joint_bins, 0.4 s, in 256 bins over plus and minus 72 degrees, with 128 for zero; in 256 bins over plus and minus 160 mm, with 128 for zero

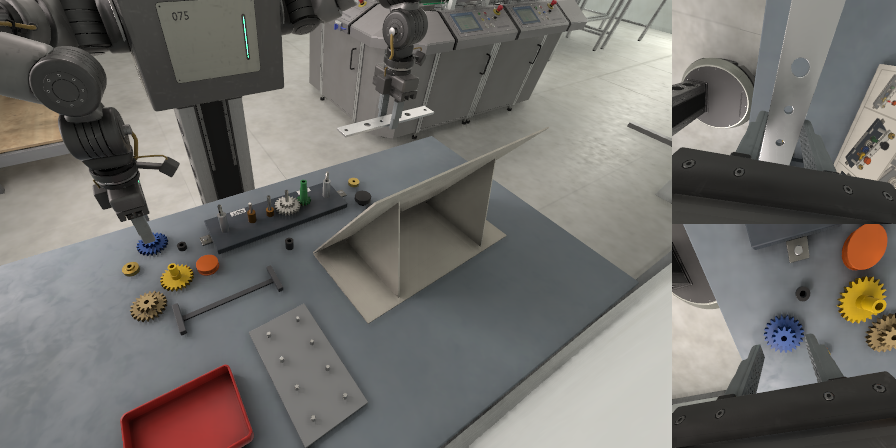R joints 112 41 -118 125 -69 6 -99, 439 -278 906, 0 0 -100, 100 0 0, 52. L joints 130 47 -122 127 -74 20 75, 427 327 998, 0 0 -100, 100 0 0, 39. Torso joints 680. Base. Camera 1010 -214 1401, -57 40 -71, 52 85 6

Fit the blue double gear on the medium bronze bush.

128 128 128 128 128 128 128 120 128 128 128 128 128 128 128 67 128 128 128 128
